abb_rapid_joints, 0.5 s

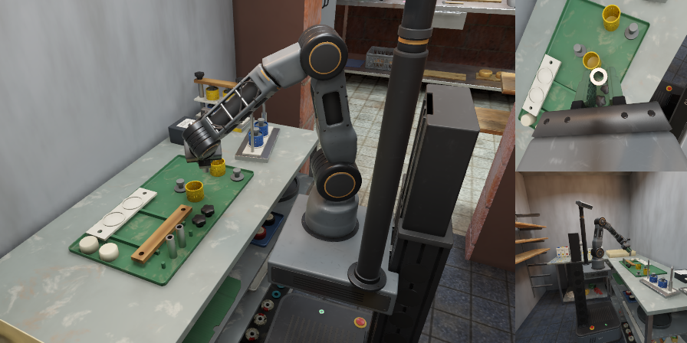R joints -21 4 128 -59 58 120, 436 2 1011, 36 -63 -69, -87 -49 0, 21. Torso joints 466. Base. Camera -45 834 1575, 30 -78 -55, -94 -34 -2
MoveAbsJ [-21.4,3.9,128.3,-58.5,57.6,119.7], vmax, fine, tool0;
g_MoveTo 21.2;
Set_torso [465.6];
Set_base [0.0,0.0,0.0];

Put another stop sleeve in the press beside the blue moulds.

MoveAbsJ [-1.0,-3.5,131.0,-62.6,47.3,105.8], vmax, fine, tool0;
g_MoveTo 15.2;
Set_base [0.1,0.0,0.0];
